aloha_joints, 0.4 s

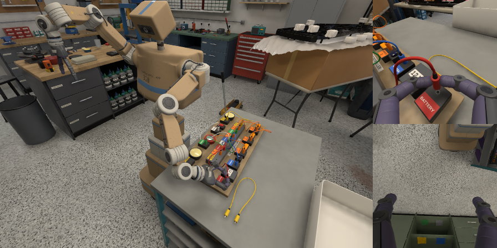R joints 148 10 -146 67 -84 64 32, 429 -290 1225, 2 0 -100, 0 100 0, 126, tips 0 -74 146, 0 74 147. L joints 83 -1 129 67 7 62 35, 266 608 909, -68 58 -44, 67 73 -8, 8, tips 0 14 130, 0 -10 130. Torso joints 527. Base. Camera 744 729 1551, -64 -48 -60, -60 80 0
[1.457, -0.025, 2.248, 1.174, 0.118, 1.083, 0.604, 0.06, 0.000, 0.014, 0.130, 0.000, -0.010, 0.130, 2.580, 0.170, -2.546, 1.171, -1.469, 1.120, 0.553, 1.00, 0.000, -0.074, 0.146, 0.000, 0.074, 0.147, 0.527, 0.000, 0.000, 0.000]

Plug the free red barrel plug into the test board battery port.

[1.434, -0.016, 2.262, 1.141, 0.113, 1.093, 0.618, 0.00, 0.000, 0.004, 0.123, 0.000, 0.002, 0.124, 2.580, 0.170, -2.546, 1.171, -1.469, 1.119, 0.554, 1.00, 0.000, -0.074, 0.146, 0.000, 0.074, 0.147, 0.527, 0.000, 0.000, 0.000]
